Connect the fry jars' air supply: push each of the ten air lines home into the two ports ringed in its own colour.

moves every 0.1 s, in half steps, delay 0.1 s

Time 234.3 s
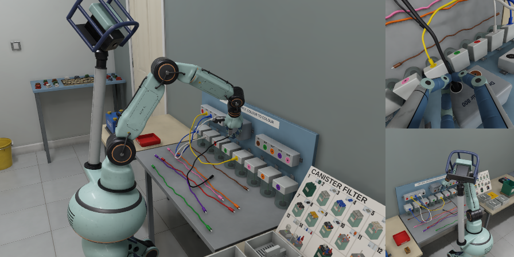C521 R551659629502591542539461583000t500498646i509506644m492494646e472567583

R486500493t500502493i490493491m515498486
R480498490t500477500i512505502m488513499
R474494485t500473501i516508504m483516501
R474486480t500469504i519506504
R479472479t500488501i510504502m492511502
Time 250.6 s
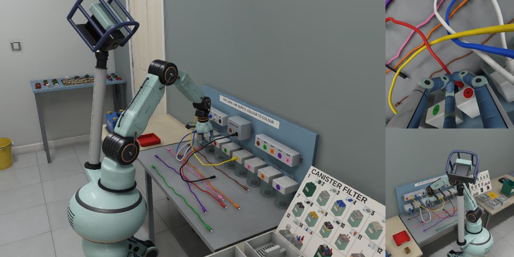C521 R521689666510599506563489577000t500498646i510508646m495504642e469575608

R508498506501504498500
R508498506501504498500
R508498506501504498500
R508498506501504498500
R509502504
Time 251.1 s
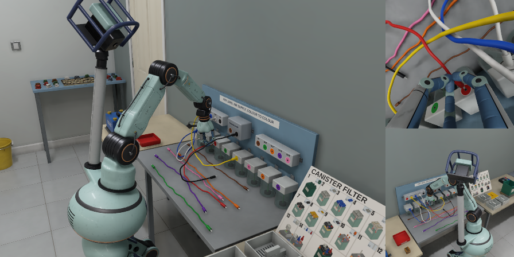C521 R523688667512599506566487574000t500498646i510508646m495504642e469576609

R508504502
R508504502
R506504501
R505502503
R507500504i458474448
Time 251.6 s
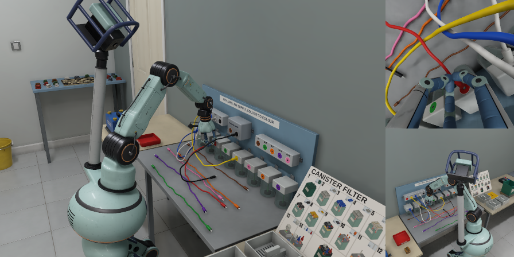C521 R525689668512599506566487574000t500498646i510508646m495503642e470577610

R509498504
R511498505
R512500508
R515500510
R515500510
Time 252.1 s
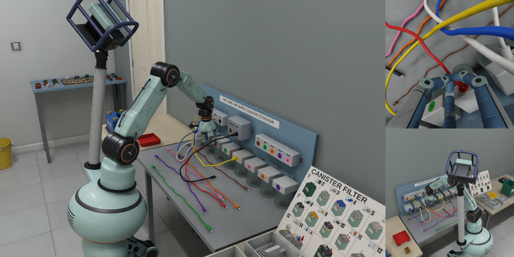C521 R526689669512599506566488574000t500498646i510507646m495503642e471578611

R500500500500500500500i459475449
hold
hold
hold
hold
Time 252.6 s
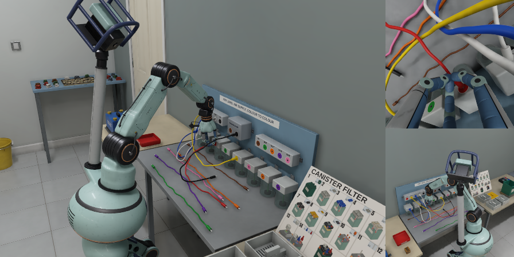C521 R526689669512599506566488574000t500497646i509506645m495503642e471578611

hold
R503500504501500498500
R506500505
R511500505503500499500
R514500507
R518500509501500498500
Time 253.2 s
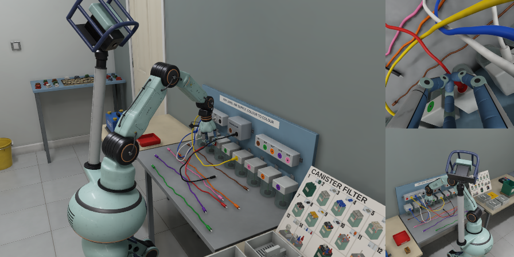C521 R526689669512599507566487574000t500497646i509506645m495502642e471578611

R521500513
R522500513
R525500513m537481457
R523500512
R527500513
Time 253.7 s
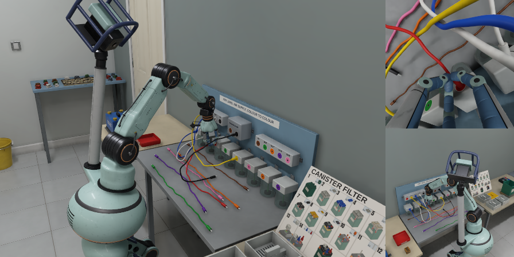C521 R528689670512599506566488574000t500495646i509504645m494500641e472580612

R530502515
R504502502501500498500
hold
hold
R506502501
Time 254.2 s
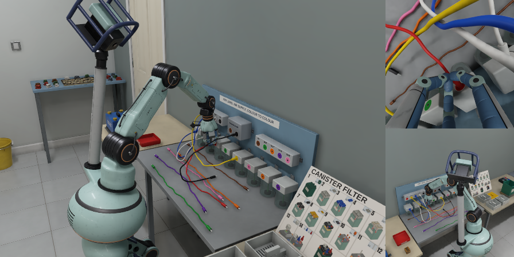C521 R528689670512599506565488575000t500494646i508503645m495499641e472579611

hold
hold
R500500500501502498500t500537469i462480457m533484464
R493500496t500517486i479490481m517494486
R486500493t500489498i505505498m491508502
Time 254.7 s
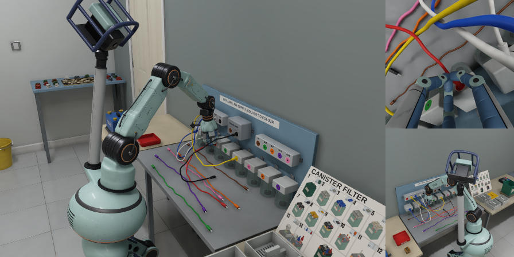C521 R527689670513599507566487574000t500494646i508503645m495500642e471578611

R481500488t500478501i516511502m481513505
R476492486t500474503i517510503m481513506
R477482488t500485502i517506502m487508504
R483470494t500496500i506502500m495503501
R488452496t500501500i500499500
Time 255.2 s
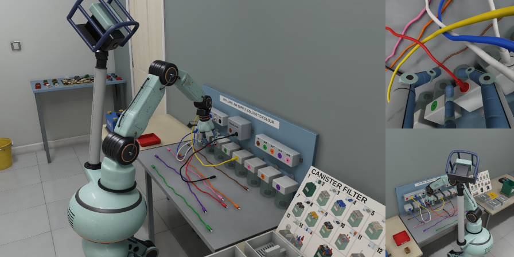C521 R523686667513599507566486574042t500470647i526515647m476514647e468574608

R487426494499498502500
R486404493498498504500t500501500i498499500
R484394492498496504500
R483398485498496504500
R477412462498498504500
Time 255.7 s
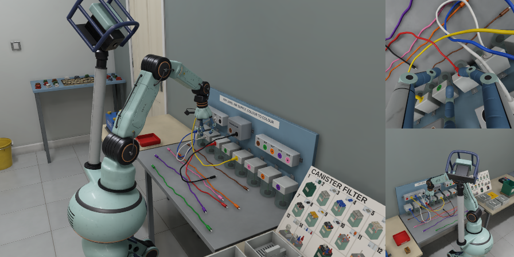C521 R519663665511599506564488575040t500472646i524514646m476514647e460566599

R470432436497498505500
R466464416497496505500
R463492403497496505500
R464506397
R466514398498498504500
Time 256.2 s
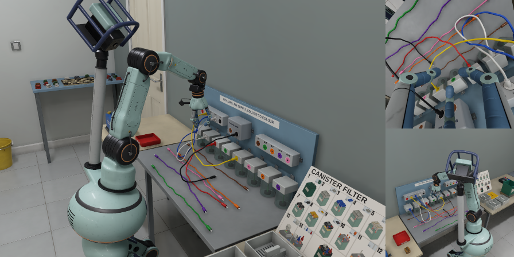C521 R510651644507600505563491577040t500472646i524514646m476514647e447557581

R469538411496496504500
R477566430496496504500
R487590460496498504500
R496604485496498504500
R501610498
